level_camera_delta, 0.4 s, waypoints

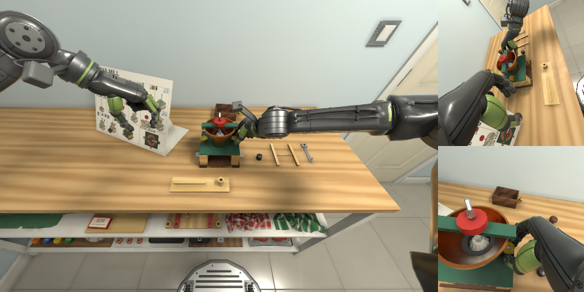R 65 400 428, -45 89 11, 25 1 97, 20, tips 11 31 123, 25 67 125, 5 65 124, -10 43 56, -22 41 51. L -207 254 326, -1 100 -2, -91 -1 -42, 40, tips 15 -19 124, 24 -74 125, 7 -74 125, -10 -40 66, -21 -39 60. Base. Head 0 46. Camera 498, 0 72 70, 100 0 0

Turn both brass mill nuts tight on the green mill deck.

R499501500500500500524t502488501i499509500m501514501r500498506l500498504 L499500500500500500499t500501500i500500500m500500500r500500499l500500499 B500500500 E500500
